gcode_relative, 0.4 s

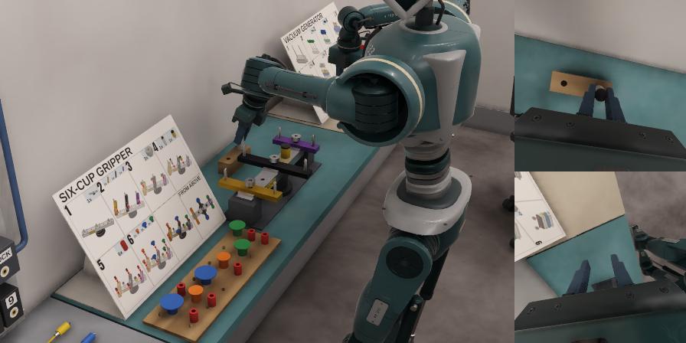R 326 -359 172, 0 -1 -100, -98 17 0, 39. L 542 -103 73, 34 0 -94, -1 -100 -1, 19. Base. Camera -351 1486 1027, 40 -76 -50, -88 -47 0

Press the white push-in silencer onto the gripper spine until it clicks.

T2 G91 G1 X-1.9 Y1.3 Z35.6 A0.0 B0.0 C0.0 S0.0
